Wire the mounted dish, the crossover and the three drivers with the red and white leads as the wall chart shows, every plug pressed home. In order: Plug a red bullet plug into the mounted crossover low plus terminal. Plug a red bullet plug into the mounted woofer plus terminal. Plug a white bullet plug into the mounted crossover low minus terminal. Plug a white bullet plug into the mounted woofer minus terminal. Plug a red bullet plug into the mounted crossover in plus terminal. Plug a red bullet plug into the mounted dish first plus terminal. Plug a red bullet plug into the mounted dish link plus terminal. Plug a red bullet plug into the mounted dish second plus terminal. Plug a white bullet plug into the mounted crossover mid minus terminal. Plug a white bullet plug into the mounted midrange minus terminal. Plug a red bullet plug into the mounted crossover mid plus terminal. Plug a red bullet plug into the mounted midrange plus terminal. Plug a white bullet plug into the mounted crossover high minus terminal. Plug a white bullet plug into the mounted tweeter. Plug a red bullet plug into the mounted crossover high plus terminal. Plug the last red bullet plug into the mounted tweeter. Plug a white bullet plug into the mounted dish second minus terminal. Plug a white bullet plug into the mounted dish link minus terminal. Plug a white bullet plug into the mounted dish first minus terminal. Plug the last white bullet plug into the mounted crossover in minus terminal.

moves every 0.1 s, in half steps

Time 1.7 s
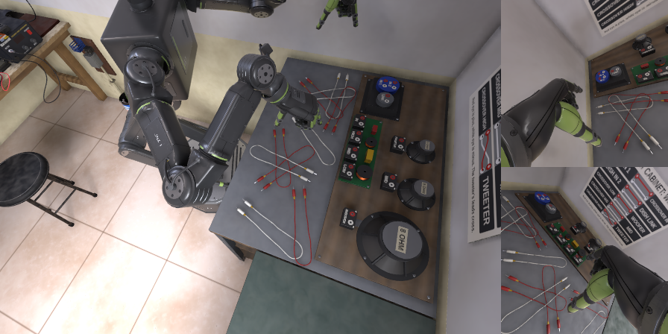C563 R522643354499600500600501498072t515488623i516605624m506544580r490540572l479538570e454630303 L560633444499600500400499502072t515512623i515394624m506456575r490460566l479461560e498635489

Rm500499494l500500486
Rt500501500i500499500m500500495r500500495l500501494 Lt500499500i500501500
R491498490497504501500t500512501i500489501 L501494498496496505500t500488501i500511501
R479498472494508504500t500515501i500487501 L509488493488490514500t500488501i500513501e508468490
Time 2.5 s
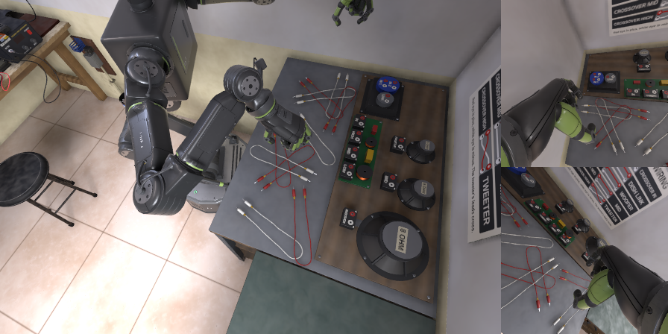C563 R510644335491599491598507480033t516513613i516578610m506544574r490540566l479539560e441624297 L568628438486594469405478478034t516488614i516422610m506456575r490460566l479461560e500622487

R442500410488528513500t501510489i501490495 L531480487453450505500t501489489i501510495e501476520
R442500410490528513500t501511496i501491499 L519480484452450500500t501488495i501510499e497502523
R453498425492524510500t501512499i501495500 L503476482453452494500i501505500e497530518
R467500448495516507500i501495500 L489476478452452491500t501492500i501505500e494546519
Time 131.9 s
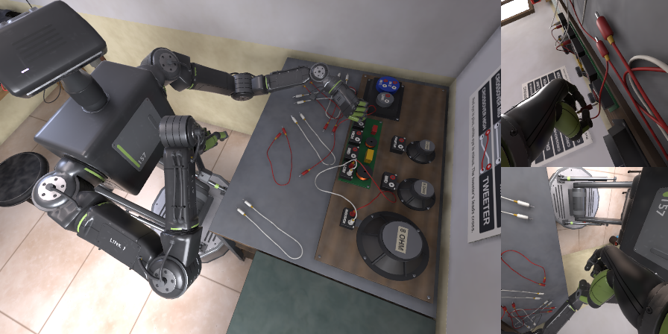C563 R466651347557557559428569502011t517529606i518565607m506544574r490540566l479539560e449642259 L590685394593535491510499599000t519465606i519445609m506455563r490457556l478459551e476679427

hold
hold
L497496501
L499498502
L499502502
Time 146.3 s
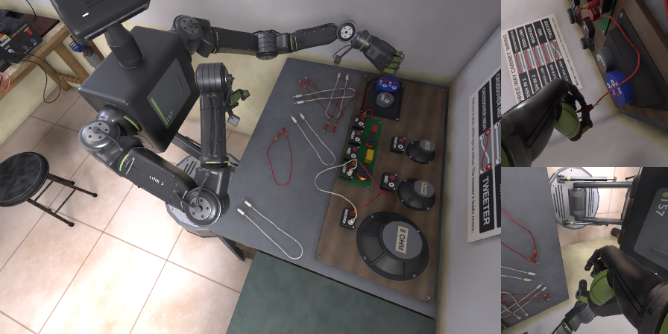C563 R481651384557557559428569503011t517529606i518565607m506544574r490540566l479539560e463642296 L619669434590541514484500599000t519465606i519444609m507455564r490458557l478459552e501663464

L494512498499500491500
L493526497500500485500
L492536499500500489500t500495498
L494534498
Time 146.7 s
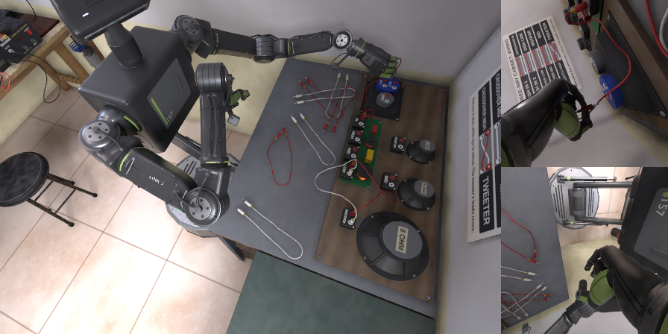C563 R481651384557557559428569503011t517529606i518565607m506544574r490540566l479539560e463642296 L618675434593535514484502599000t518465606i519444609m507455564r490458557l479459552e498668465

L494530498
L495520496t500496498
L496512499
L498508499
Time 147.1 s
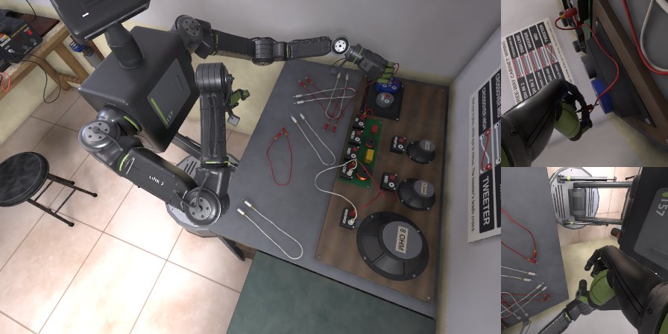C563 R481651384557557559428569503011t517529606i518565607m506544574r490540566l479539560e463642296 L618679433593534514484502599000t518465606i519444609m507455564r490458557l479459552e497670464

L497508501
L496508499
hold
hold
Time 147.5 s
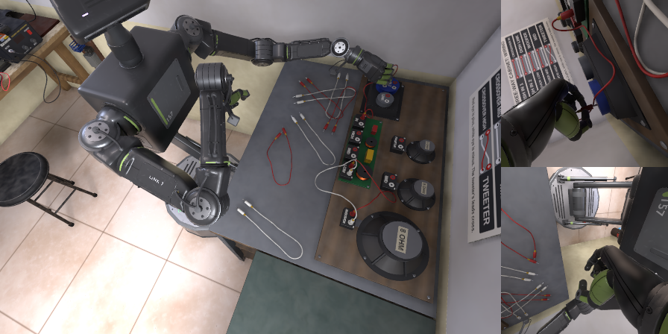C563 R481651384557557559428569503011t517529606i518565607m506544574r490540566l479539560e463642296 L618681433593534514484502599000t518465606i519444609m507455564r490458557l479459552e497671464

hold
L500502500
L500506500t502494497i501506496
L496510499t502491496i501509495
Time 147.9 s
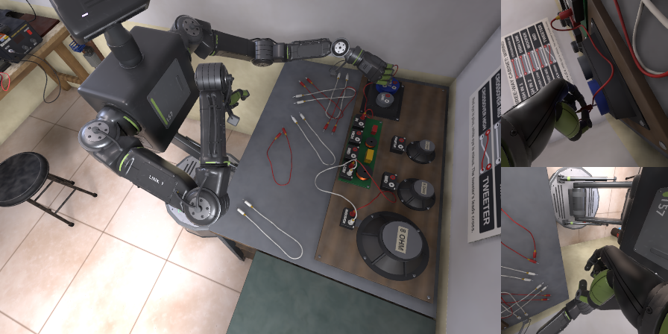C563 R481651384557557559428569503011t517529606i518565607m506544574r490540566l479539560e463642296 L618681433593534514484502599000t518465606i519445608m507455564r490458557l479459552e497670463

L494512500t502489495i501511494r500499499
L496516500t502487493i502512493m500500499
L498520499t503486492i503513492l500500499
L499520497t503484491i503515490
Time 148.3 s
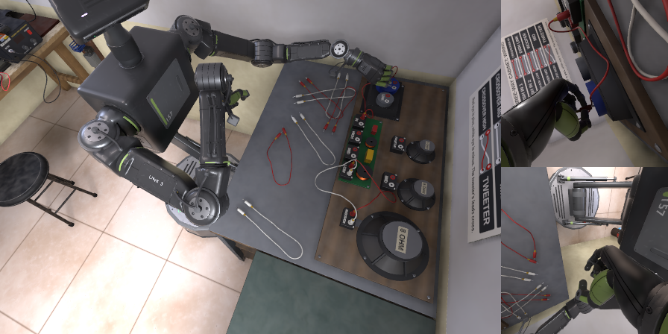C563 R480651384557557559428569503011t517529606i518565607m506544574r490540566l479539560e463642296 L618683433593534514484502599000t517464606i519444609m507455563r490457556l478459551e497671463

L499524497t504483490i502517488
L497522497
L494522498
L494524500
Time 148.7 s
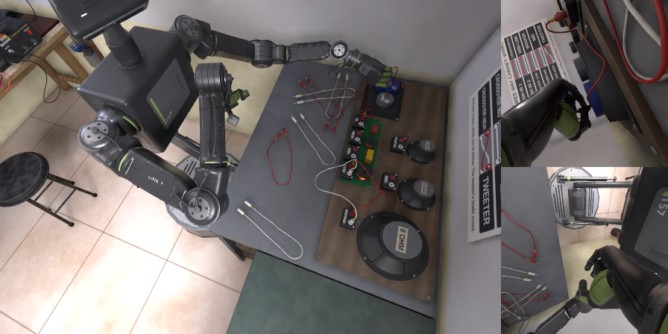C563 R480651384557557559428569503011t517529606i518565607m506544574r490540566l479539560e463642296 L618684433593533514484502599000t516464606i519444609m507455563r490457556l478459551e497672462

L495526502
L497524501
L498524499
hold
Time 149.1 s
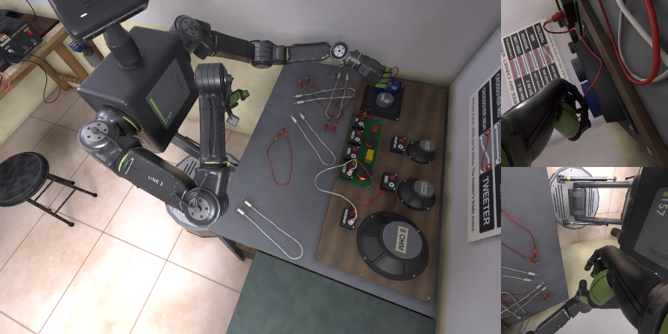C563 R480651384557557559428569503011t517529606i518565607m506544574r490540566l479539560e463642296 L618685433593534514484502599000t516464606i519444609m507455563r490457556l478459551e497672462

Lt504483490i504518487
hold
hold
hold
L496502499t504484491i504516489l500500501
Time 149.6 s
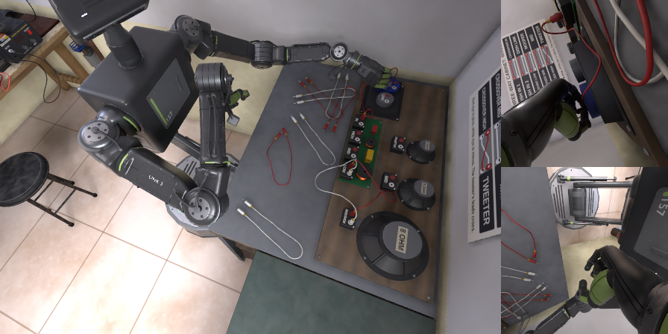C563 R481651384557557559428569503011t517529606i518565607m506544574r490540566l479539560e463642296 L618686434593534514484502599000t516464606i519445609m507455563r490457556l478459551e497672462

L498496499t502491495i502509494m500501504r500501502l501501502
L498494499t501499499i500499498m500502508r500501505l501501504
L494492498t501503501i500494500m500500507r500502505l501502507
L483484495t501504501m499500504
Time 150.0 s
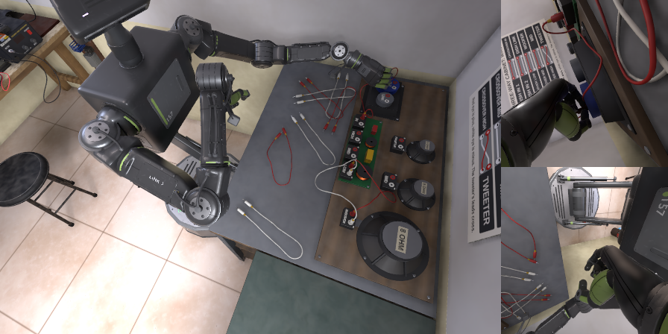C563 R481651384557557559428569503011t517529606i518565607m506544574r490540566l479539560e463642296 L618686434593535514484502599000t517465606i518442608m507457570r490458561l479460555e497672462

L471472492i499495500m499500502r500500502
L468460494t500501500i499499500m500500504r500500502l500500502
L473452493497500503500m500500502
L483450484485500522500i500501500m500499502r500500502
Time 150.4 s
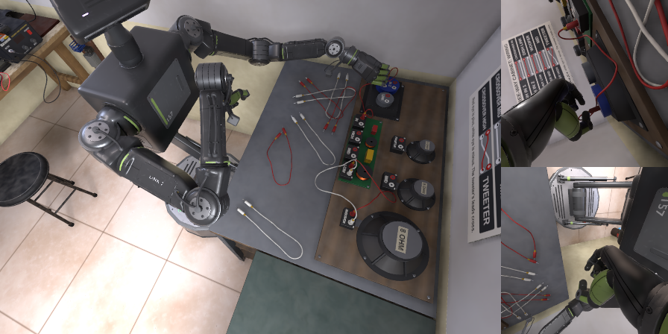C563 R481651384557557559428569503011t517529606i518565607m506544574r490540566l479539560e463642296 L612679432592536514484502599005t518468606i518438608m506457573r490459563l479461559e493673468

L489446474472498543500t500504500i500497500
L489438457465494555500r500500502
L484432439462492556500r500501501
L478428422463492554500
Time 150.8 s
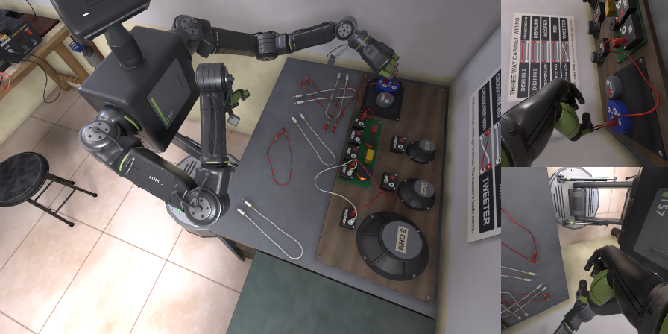C563 R481651384557557559428569503011t517529606i518565607m506544574r490540566l479539560e463642296 L609668423573568504477519596010t518471606i518435608m506456574r490459565l479461560e502663462

L469428410463490554500r500501501
L461434409463488554500
L453448414465486555500
L442474440469484556500
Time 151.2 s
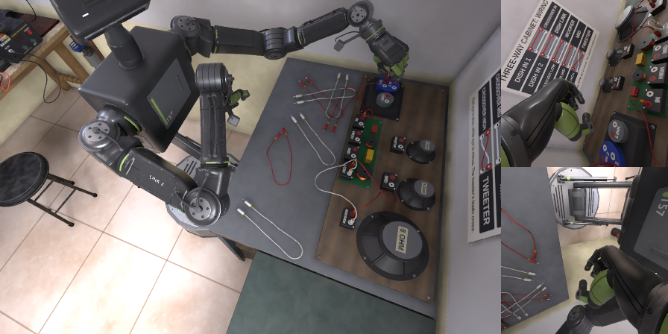C563 R481651384557557559428569503011t517529606i518565607m506544574r490540566l479539560e463642296 L600656404541590487460530586011t518471606i518435608m506456574r490460566l479461560e509653451

L437500470472484558500
L435528506478482560500
L438546531485482563500
L444546538495484565500
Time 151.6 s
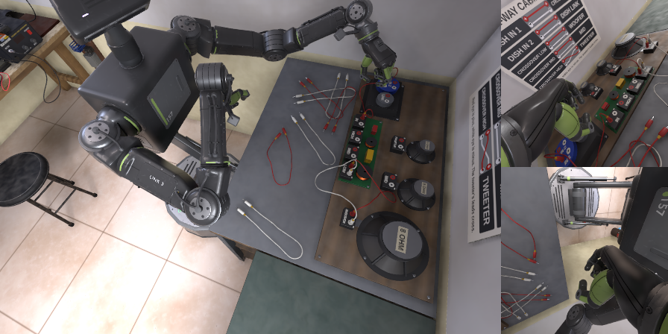C563 R481651384557557559428569503011t517529606i518565607m506544574r490540566l479539560e463642296 L586661403502597475437520575011t518471606i518435608m506456574r490460566l479461560e508655452

L454536529502486564500
L470518511505490547500
L480506501504494532500
L488498497504496517500
